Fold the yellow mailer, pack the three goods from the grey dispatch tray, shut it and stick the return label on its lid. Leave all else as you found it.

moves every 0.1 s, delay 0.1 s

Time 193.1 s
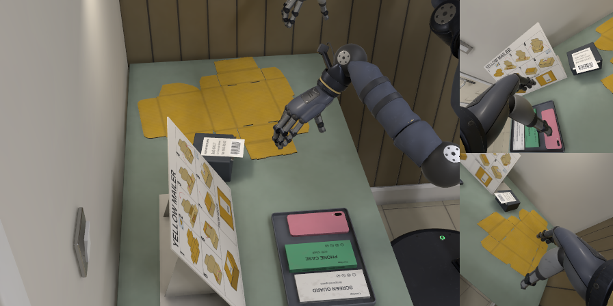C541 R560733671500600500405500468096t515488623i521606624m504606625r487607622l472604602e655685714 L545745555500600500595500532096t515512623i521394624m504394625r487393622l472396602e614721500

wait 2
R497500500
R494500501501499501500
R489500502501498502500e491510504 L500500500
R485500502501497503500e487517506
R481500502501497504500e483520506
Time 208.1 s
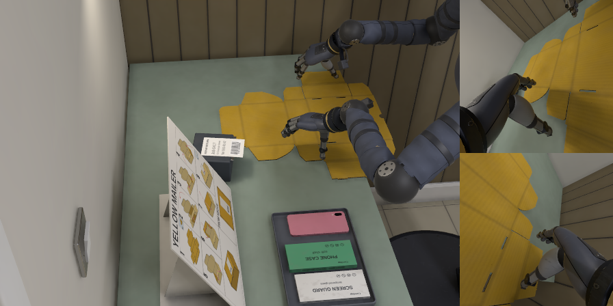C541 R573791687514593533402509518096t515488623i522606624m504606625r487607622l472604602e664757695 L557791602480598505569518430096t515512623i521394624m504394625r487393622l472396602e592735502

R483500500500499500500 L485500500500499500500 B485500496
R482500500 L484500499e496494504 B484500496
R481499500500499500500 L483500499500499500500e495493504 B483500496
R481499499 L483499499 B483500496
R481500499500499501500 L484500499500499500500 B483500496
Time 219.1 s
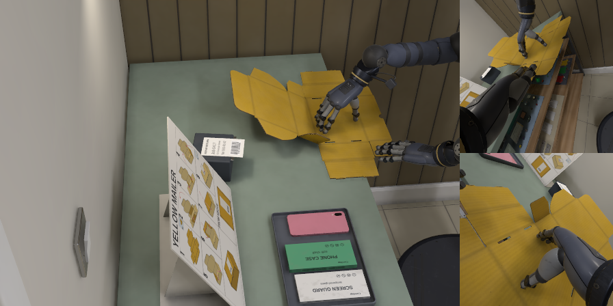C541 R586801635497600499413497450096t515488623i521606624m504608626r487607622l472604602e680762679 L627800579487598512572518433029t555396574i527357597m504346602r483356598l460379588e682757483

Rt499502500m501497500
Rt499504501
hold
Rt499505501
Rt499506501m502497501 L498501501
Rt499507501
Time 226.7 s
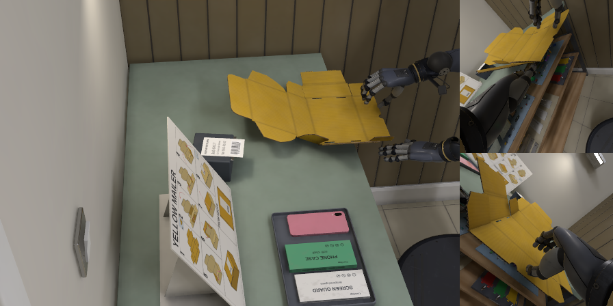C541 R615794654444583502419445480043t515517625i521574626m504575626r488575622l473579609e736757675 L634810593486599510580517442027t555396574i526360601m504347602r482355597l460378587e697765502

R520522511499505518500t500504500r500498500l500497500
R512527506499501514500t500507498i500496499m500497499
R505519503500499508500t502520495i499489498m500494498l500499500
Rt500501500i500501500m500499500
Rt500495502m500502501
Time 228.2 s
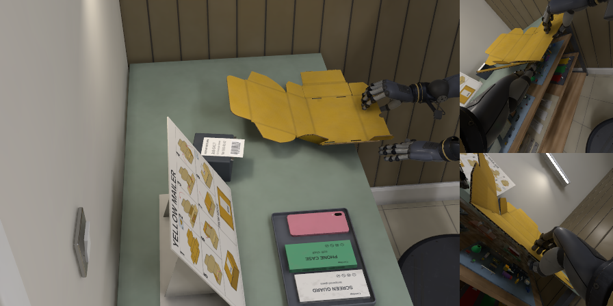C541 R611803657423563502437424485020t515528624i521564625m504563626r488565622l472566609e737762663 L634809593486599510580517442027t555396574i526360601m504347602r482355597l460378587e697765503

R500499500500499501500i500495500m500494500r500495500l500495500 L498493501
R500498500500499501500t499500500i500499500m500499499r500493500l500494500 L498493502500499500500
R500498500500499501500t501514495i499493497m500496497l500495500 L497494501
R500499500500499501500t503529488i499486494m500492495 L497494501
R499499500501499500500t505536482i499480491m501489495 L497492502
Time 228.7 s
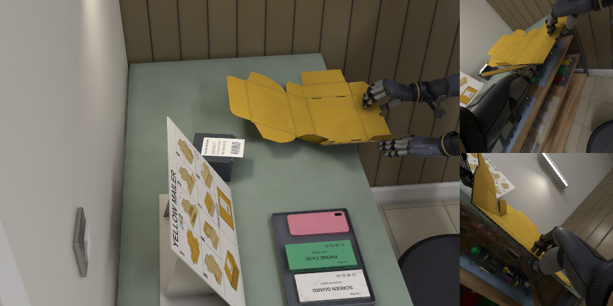C541 R611802657421562501439422483009t516535623i521560625m504559625r488556622l472558609e737761665 L632806594486599510580517443027t555396574i526360601m504347602r482355597l460378587e697766504

R497497500503498494500t503526488i499481492m501488495 L492489505500501500500
R496494499506498487500i499480491m501487494r500499500l500499500 L486486509500502500500
R495493499508498484500i499479491m500486494r500498500l500498500 L482484511500503500500
R496494499508497483500t502524488i499478491m501486494r500497500l500497500 L481485511i501497495
R495495499508495482500t500525487m501489495 L481490509500503500500i501496495r501500500
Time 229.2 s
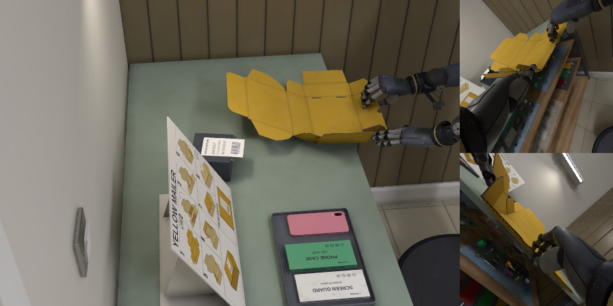C541 R610800657432573505428435475000t520541621i527558625m504553623r488554622l472556609e736759671 L627799598486598510578517440027t555396574i526360601m504347602r482356598l460378587e691768507

R495496499509494480500t498526487i494478490m501493497 L482495508500505500500i501496494
R494496499509494480500i502482492m500491496 L482497507500505500500i502496494
R494495499508494479500e464488539 L482498506500505499500i502496494r500498498
R492496498508493477500t498525487i502480491 L483501503500505499500i502496494
R492498497507492474500t494524487i499479490m500495497 L483504499500505500500i503497494r499498498e477498492
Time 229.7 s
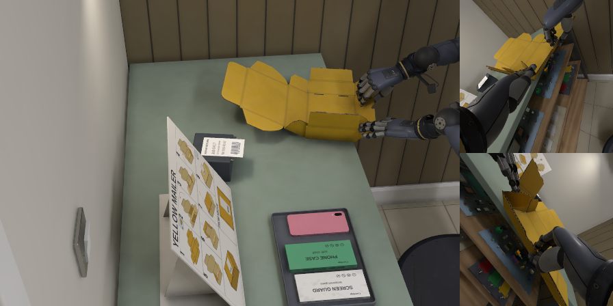C541 R607797657458590513415466460000t523542621i522558625m504549622r488552622l472555609e724755689 L617796602487598512574518435028t555396574i525358599m504347602r484356598l460378587e679771510

R492500498506492473500t491524487i497480491m500499500 L483506497500505500500i503498494r498498498
R492502498505492472500t490524487m500500499 L483507497499505499500i503502500
R490501499504493472500t492523488i501478490m501496498 L484507497499505499500i502500497r500498498
R489502500503495471500t493522488i504477489m501494496 L485508497499505499500i503499496r501498497
R489504499503496471500i503478490 L485510497499506499500i503499497
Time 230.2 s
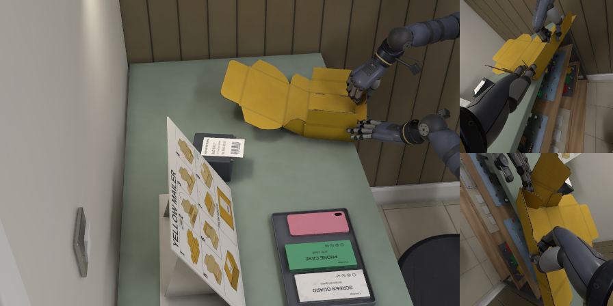C541 R604795657499598520415510448000t521543621i519559625m505548621r488552622l472555609e696750700 L609799600487598513568519429030t555396574i526355593m507346601r480353595l460378587e669769507

R491506496502495472500t490523488i500479491m500499500 L487509496499506498500m496501501r503500500
R494505497501496481500 L498498493498505497500i503501501r504501501
Rt489524488m500502502 L511485491497504497500i504501502m495501501r505501502
R500504498t490524487i502478489 L518476489497504497500i503501502r505501500
Rt489524487i503478489m500500499 L517473485497504498500i499501504m499500500r504498497
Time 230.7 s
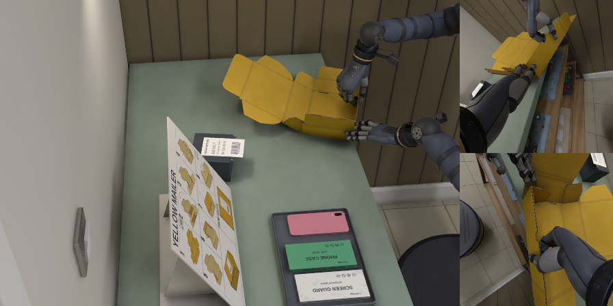C541 R602795657527593523424536446000t520542622i517557624m505546620r488552622l472555609e676749696 L608796596489599513563517424030t555396574i529355592m503347602r482356599l460378587e663767501

Rt489523487i502478489m500501500 L503472473498508498500i498502504m501500500
Rt488524487i500481491 L489471461498512498500i498502504r502499497
L483471455498514499500m501500500r501499498
Ri501479490 L482472455498514499500r501500499
Rt490524487i503477489m500498499 L477475459499514499500i500499500r500500499
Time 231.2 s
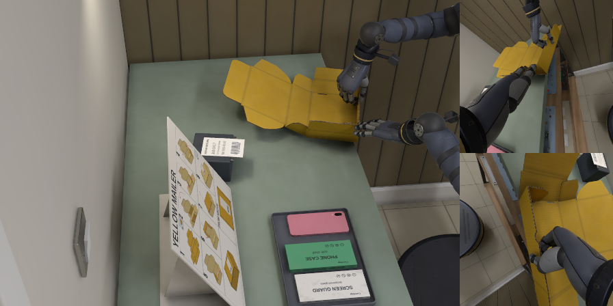C541 R602794656528593524424536446000t519541622i516556624m505547621r488552622l472555609e675749696 L607781578493599510548512413029t555396574i527357597m505347602r484356597l460378587e654754483

Ri503477489m500499500 L470481465499515498500r499501502
Ri500481492 L459490471499515499500r498501503
Rt488525486i500480490 L451497477500515499500r498501503l500499498
Ri500482492 L447500482500516499500r499500500
L450501485500516500500l500498497
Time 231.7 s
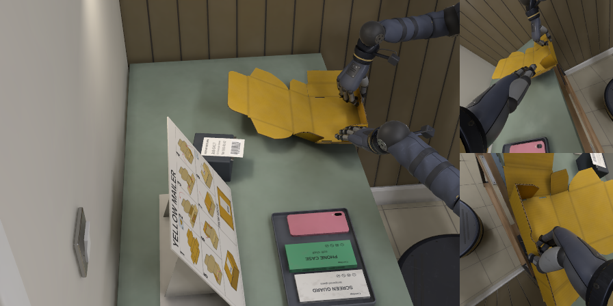C541 R602794657527593524424536446000t520541622i520557624m505547621r488552622l472555609e675749696 L588775562498599510523510403029t555396574i527356597m504347602r483356599l460378587e642735471

Ri500480491m500498499 L468501492500510500500l500498497
Ri499483492m500500499 L488501498r500499499
Ri499482492
Ri499480490m500498499
Ri498483492m500500501
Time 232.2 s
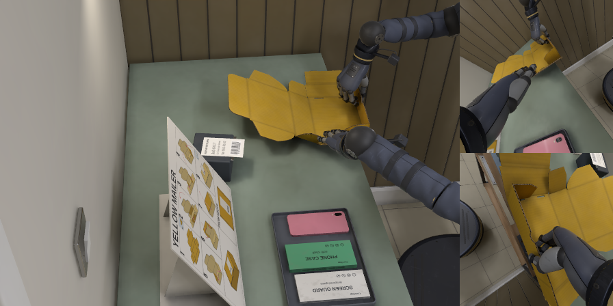C541 R602794657527593524424536446000t522540622i524557625m505547620r488552622l472555609e675749696 L577775559499599510511510401029t555396574i527356597m504347602r483355597l461379588e634736477

Rt488527485i495485493m500499500
Ri495487494m500497498 Lt503502501i499502502l499499498
Rt491526487i498484493m501493496 Lt519519511i498510510m500506506r500502503
Rt492525487i499482492 Lt522547530i496521519m500519515r502511511l501501501
Lt501576544i495529522m500529518r503518515l505506506
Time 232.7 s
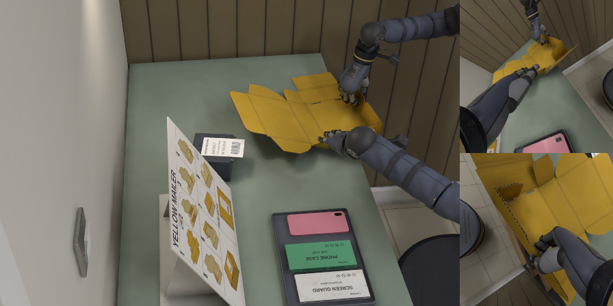C541 R602795656528593524424536445000t517540622i521556624m504551623r488552622l472555609e675749696 L577775559499599510511510401034t566405580i526362603m504350605r483356599l460380589e634736477

Rm500491495 Lt458591541i496528518m500537516r504530519l509512511
Ri503481491m500490494 Lt441574523m499525509r503520512l508509508
Lt457542506i499509504m500517504r502515507l506506505
Lt481520497r501510504l503504503
Ri501483492m500490493 Lt491508498
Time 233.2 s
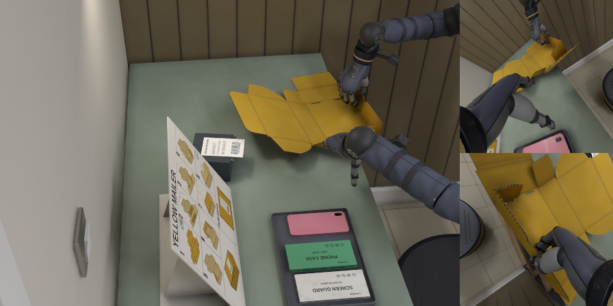C541 R602795656528593523425536445000t515540622i519555624m505551623r488552622l472555609e675749696 L577775559499599510511510401096t522507625i521393624m504391625r487387620l471393600e634736477

L500500500
R501503500 L501500500 B501500500
R503503499i500484493 L503500500 B503500500
R506504498 L506500499t499500500 B506500500
R508504498 L508500498 B509500500
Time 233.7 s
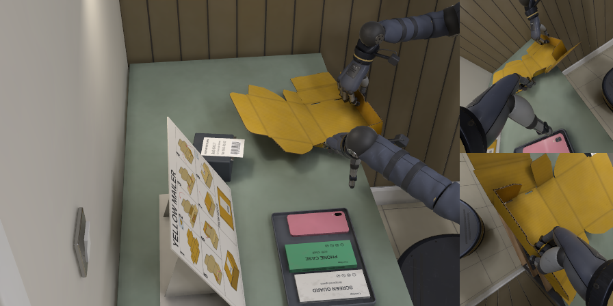C541 R602795656528593524424536445000t516540622i521555624m502549621r488552622l472555609e675749696 L577775559499600510511510401096t516512623i521394624m504393625r488393622l472395602e634736476

R510503497 L510501498 B511500500
R511503497 L511501498 B512500500
R513504496 L512500498 B513500500
R514504496i499485493m503491495 L514500497 B515500500
R515503496 L514500497 B516500500
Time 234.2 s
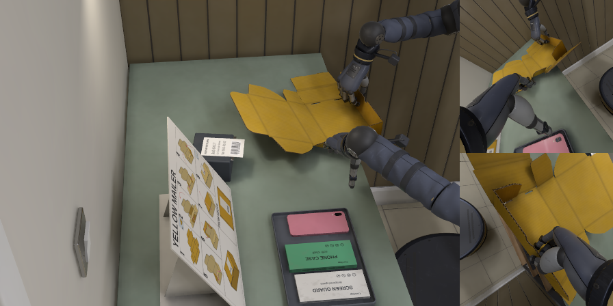C541 R602795656528593524424536446000t516540622i521555624m502549621r488552622l472555609e674749699 L577775559499600510511510401096t515512623i521394624m504393625r488393622l472395602e632734474

R515503496 L515501497 B516500499
R514504496 L514501497 B515500499
R514504497m503490494 L514500498 B515500500
R513503497 L513500498 B514500500
R511503497 L511500498 B513500500
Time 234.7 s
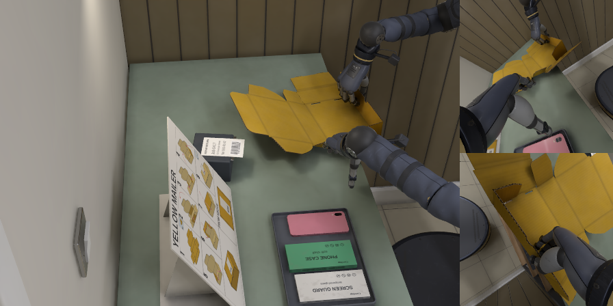C541 R602795657527593524424536445000t516540622i521555624m503549621r488552622l472555609e672749703 L577775559499600510511510401096t515512623i521394624m504393625r488393622l472395602e628731471

R509503497 L509501498 B510500500
R508504498 L508500499 B508500500
R505504499m502489493 L506500499 B506500500
R503503499 L503500499 B504500500
L501500500
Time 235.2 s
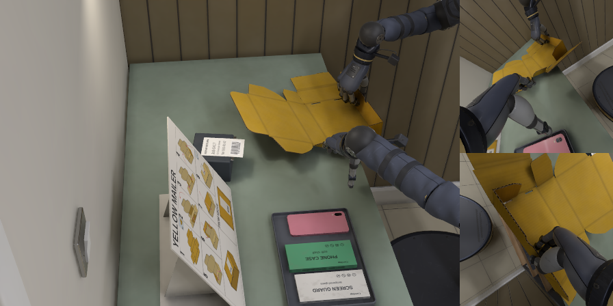C541 R602795657528593524425536445000t517539622i521555624m504550621r488552622l472555609e670748705 L576775559499600510511510401096t515512623i521394624m504393625r488393622l472395602e626728469

hold
Ri499487494m500488492
hold
hold
R495500491500509500500 L496499501505492492500
R490500482500519500500t493526487i501486494 L492497501510484485500
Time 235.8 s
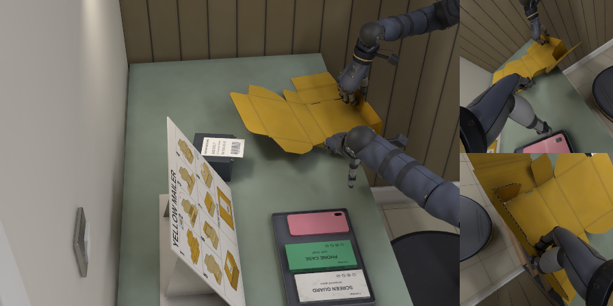C541 R602795657528593524425536445000t517539622i519554624m505550621r488552622l472555609e670748705 L577775559499599510511510401096t515512623i521394624m504393625r488393622l472395602e626728469

R487501476500523500500 L491496499512480481500
R487501476500523500500i500487495m500486491 L491497499512480481500
R487501476500523500500i498490496 L491497499512480482500
R488501478500521499500 L492498500512480482500
R493501486499514499500 L493498500512480481500
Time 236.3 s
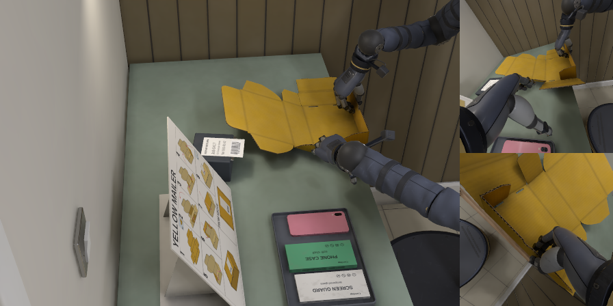C541 R596794644534593511408536481000t515539623i521553624m504551621r488552622l472555609e662758691 L573773560524590536551520417096t515512623i521394624m504393625r488393622l472395602e630730468

Ri500489495m501485490 L493498500512481481500
R500501499 L493498500512481482500
L491500501512481482500
Ri498491496 L482508503514483484500
L471516505516486487500
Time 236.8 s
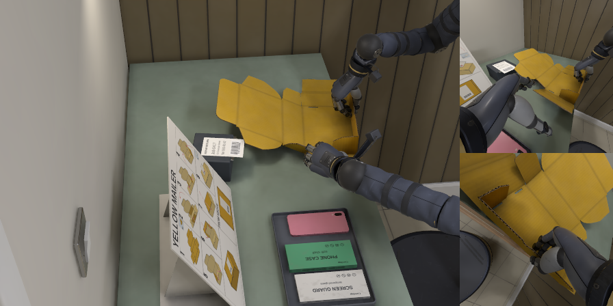C541 R595794642535593507407536489000t515539623i522553624m504551621r488552622l472555609e662759689 L569771562534571562580513442096t515512623i521394624m504393625r488393622l472395602e634732468

L460526508518490490500
Ri500490495 L452533511520492493500
L450535513521492494500
L454533515519493494500
Rt496527487i499491496 L463528518511495498500
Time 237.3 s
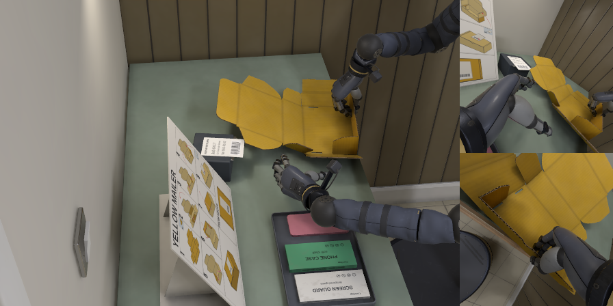C541 R595794642535593507407536489000t515539623i522553624m504551621r488552622l472555609e662759689 L548783567530538588592513463096t515512623i521394624m504393625r488393622l472395602e628754491

L473522519
L485513511499499502500
L495505504
hold
hold
